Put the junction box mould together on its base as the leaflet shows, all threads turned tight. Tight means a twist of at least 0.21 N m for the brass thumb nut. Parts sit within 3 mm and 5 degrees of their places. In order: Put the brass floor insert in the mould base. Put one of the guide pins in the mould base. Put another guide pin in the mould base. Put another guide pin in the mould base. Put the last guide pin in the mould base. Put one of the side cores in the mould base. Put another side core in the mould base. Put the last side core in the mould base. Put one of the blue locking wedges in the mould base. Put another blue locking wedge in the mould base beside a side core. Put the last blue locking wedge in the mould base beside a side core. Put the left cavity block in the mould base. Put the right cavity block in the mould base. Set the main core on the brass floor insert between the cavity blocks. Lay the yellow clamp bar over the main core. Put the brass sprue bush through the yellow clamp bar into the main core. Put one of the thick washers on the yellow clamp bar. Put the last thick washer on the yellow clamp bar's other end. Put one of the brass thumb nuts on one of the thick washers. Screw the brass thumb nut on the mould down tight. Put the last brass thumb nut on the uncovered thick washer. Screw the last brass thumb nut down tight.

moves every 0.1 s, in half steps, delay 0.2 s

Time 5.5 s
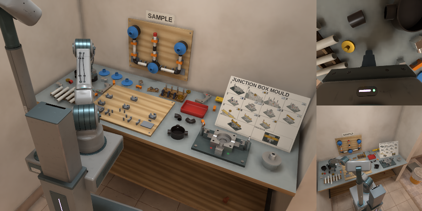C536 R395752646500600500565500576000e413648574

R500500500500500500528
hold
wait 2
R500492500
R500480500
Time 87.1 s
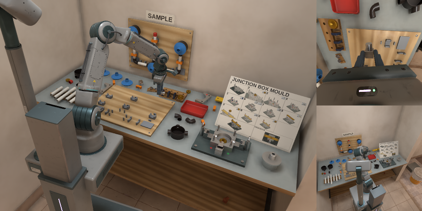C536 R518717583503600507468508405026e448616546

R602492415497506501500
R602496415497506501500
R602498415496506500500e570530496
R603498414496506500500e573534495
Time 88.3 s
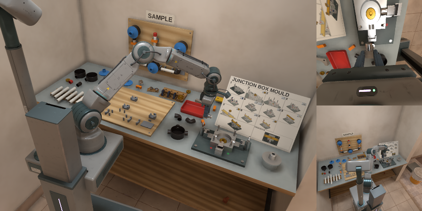C536 R578719532500600500457500410026e494637534

R512572490
R504552497
R498526499
hold
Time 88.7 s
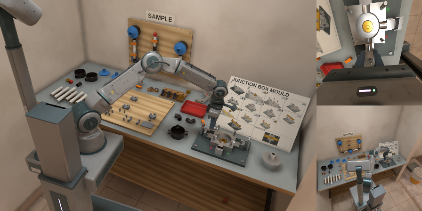C536 R583733528500600500457500410026e500645533

hold
hold
hold
hold
hold
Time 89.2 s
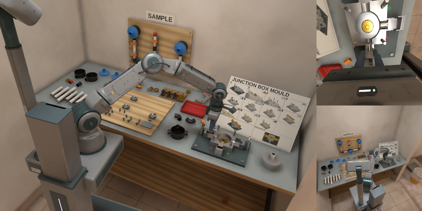C536 R583734528500600500457500410026e500645533

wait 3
R500500500505500498500
R500500500514498494500e498486490
R499500497522496491500
R498500495527496491500
R499502497523496494500
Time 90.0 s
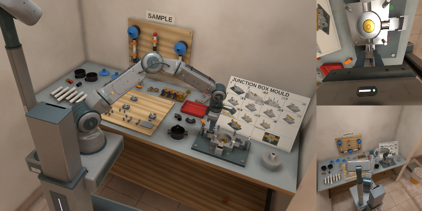C536 R583735528504600508458509410026e500642531

R501504498513498496500
R499508502
R497508501
R500510500
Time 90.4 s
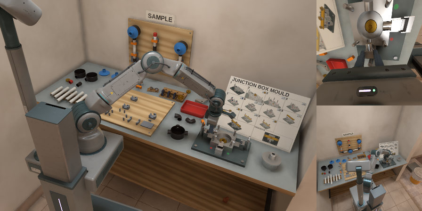C536 R583736527507598519460520411026e500639526

R500512500
R500512500
R498510499
R498510499
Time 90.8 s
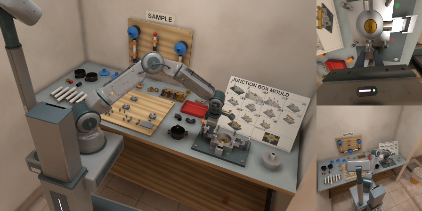C536 R583738527507598519460520411026e501641526

R500512500
R501512498
R504510497
R504508497
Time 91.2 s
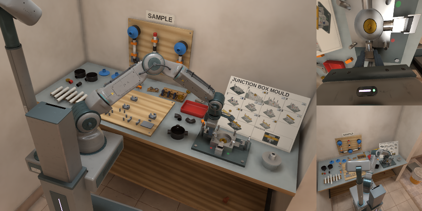C536 R583741527507598519460520411026e502642526

R501508498
R500506500
hold
hold
